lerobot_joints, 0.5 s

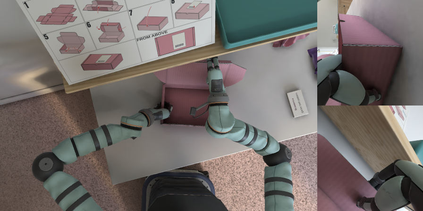R joints 70 26 -35 106 11 -86 80, 673 -35 241, 78 6 -62, 62 5 79, 4, tips 13 28 105, 18 46 106, 3 44 105. L joints 81 69 -79 116 60 -28 -10, 552 109 23, 59 -5 -81, 1 100 -5, 3, tips 12 -32 104, 18 -46 105, 7 -47 105. Torso joints 131. Base. Camera 438 121 1184, 9 0 -100, 3 -100 0
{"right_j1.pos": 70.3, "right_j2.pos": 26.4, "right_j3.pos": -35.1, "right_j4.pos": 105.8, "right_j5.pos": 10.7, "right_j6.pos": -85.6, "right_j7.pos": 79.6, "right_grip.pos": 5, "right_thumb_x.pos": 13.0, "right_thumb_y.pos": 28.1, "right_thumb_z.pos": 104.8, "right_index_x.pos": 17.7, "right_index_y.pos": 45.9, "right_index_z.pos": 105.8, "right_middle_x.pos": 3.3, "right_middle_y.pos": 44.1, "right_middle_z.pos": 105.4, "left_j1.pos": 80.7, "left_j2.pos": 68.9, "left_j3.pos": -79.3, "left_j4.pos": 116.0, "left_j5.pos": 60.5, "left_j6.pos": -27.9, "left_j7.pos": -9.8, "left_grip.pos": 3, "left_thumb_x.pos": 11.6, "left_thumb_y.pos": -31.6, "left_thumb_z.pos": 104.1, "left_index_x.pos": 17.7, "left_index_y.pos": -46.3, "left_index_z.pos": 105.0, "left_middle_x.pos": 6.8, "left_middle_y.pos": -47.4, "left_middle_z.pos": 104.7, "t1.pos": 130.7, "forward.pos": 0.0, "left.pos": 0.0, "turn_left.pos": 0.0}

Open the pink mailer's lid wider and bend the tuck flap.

{"right_j1.pos": 70.5, "right_j2.pos": 26.4, "right_j3.pos": -35.2, "right_j4.pos": 105.5, "right_j5.pos": 10.7, "right_j6.pos": -85.4, "right_j7.pos": 79.5, "right_grip.pos": 0, "right_thumb_x.pos": 18.2, "right_thumb_y.pos": 67.4, "right_thumb_z.pos": 81.4, "right_index_x.pos": 15.2, "right_index_y.pos": 19.8, "right_index_z.pos": 91.1, "right_middle_x.pos": 4.6, "right_middle_y.pos": 33.3, "right_middle_z.pos": 98.3, "left_j1.pos": 80.0, "left_j2.pos": 68.2, "left_j3.pos": -79.8, "left_j4.pos": 114.9, "left_j5.pos": 59.9, "left_j6.pos": -27.1, "left_j7.pos": -10.8, "left_grip.pos": 0, "left_thumb_x.pos": 18.0, "left_thumb_y.pos": -68.3, "left_thumb_z.pos": 81.1, "left_index_x.pos": 15.7, "left_index_y.pos": -22.2, "left_index_z.pos": 91.0, "left_middle_x.pos": 4.6, "left_middle_y.pos": -35.5, "left_middle_z.pos": 98.7, "t1.pos": 129.9, "forward.pos": 0.0, "left.pos": 0.0, "turn_left.pos": 0.0}
